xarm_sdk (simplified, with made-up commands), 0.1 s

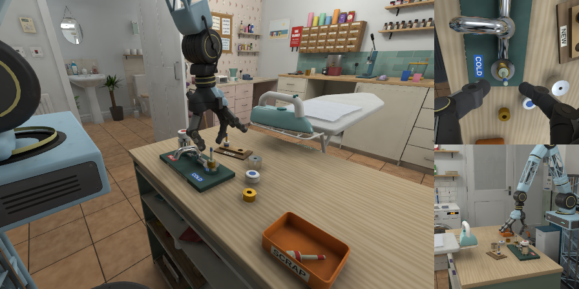R 506 20 134, 9 0 -100, 100 -4 9, 44, tips 0 -38 176, 30 125 157, 0 30 178, -30 123 159. Camera 129 -455 386, 59 70 -40, 76 -65 -1
arm.set_servo_cartesian([506.0, 20.2, 134.3, 174.9, -0.3, 87.7])
arm.set_gripper_position(246)
arm.move_thumb(0.0, -37.8, 176.1)
arm.move_index(30.3, 124.6, 156.9)
arm.move_middle(0.0, 29.7, 178.1)
arm.move_ring(-30.3, 122.5, 159.0)

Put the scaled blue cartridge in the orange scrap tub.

arm.set_servo_cartesian([506.1, 20.3, 124.2, 174.8, -0.3, 87.7])
arm.set_gripper_position(196)
arm.move_thumb(0.0, -32.8, 176.1)
arm.move_index(30.3, 125.2, 157.2)
arm.move_middle(0.0, 24.7, 178.1)
arm.move_ring(-30.3, 125.1, 156.6)
